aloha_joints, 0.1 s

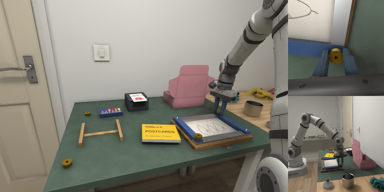R joints 38 27 102 0 50 48, 471 -327 55, 0 0 -100, 100 6 0, 25. Torso joints 377. Camera 28 327 376, 84 -41 -35, -43 -90 4
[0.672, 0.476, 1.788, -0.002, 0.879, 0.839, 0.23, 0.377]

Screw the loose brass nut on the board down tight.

[0.677, 0.474, 1.790, 0.003, 0.869, 1.328, 0.15, 0.377]
